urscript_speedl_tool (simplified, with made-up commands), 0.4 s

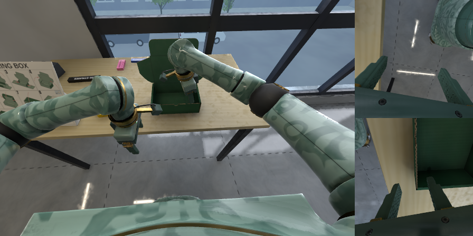R 56 417 408, 22 97 6, -24 -1 97, 46. L -139 401 194, -1 100 1, 3 1 -100, 90. Base. Camera 1336, 0 82 57, 100 0 0

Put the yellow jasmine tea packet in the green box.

right: speedl(in_tool([0.074, -0.062, -0.022, 0.22, 0.18, 1.34]), a=5)
right: rq_move(125)
left: speedl(in_tool([0.000, 0.000, 0.000, 0.00, 0.00, 0.00]), a=5)
left: rq_move(46)
set_base([0.000, 0.000, 0.000])
